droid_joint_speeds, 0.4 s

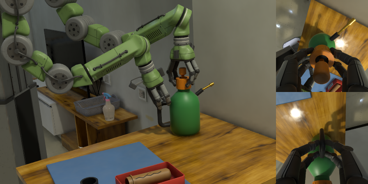R joints -26 -8 41 79 144 113 53, 515 13 133, 30 15 -94, -44 90 0, 10, tips 19 -11 146, 18 14 146, -18 13 145, -18 -13 146. L joints -16 29 27 59 63 -152 -128, 597 50 207, 1 0 -100, 89 -46 1, 39, tips 19 27 146, 18 -28 146, -18 -27 146, -18 27 146. Torso joints 789. Base. Camera 692 -1362 580, -19 94 -27, 98 17 -8

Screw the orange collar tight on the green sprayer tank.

[0.01, 0.00, 0.00, 0.00, 0.00, 0.00, 0.00, 1.00, 0.000, 0.000, 0.000, 0.000, 0.000, 0.000, 0.000, 0.000, 0.000, 0.000, 0.000, 0.000, 0.00, 0.02, -0.04, 0.02, 0.02, -0.01, -0.20, 0.80, 0.000, 0.000, 0.000, 0.003, -0.001, 0.000, 0.003, 0.001, 0.001, 0.003, 0.000, 0.001, 0.000, 0.000, 0.000, 0.000]
